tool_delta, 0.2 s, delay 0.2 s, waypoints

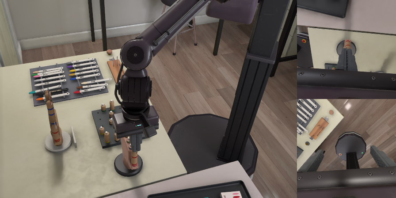R -33 483 1324, 0 100 0, 37 0 93, 110. L -14 684 586, 1 100 0, -95 1 -33, 0. Base. Camera 1626, 2 66 75, 100 -3 0

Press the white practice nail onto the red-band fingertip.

R501501500500500500500 L500500498499500501513 B499500500
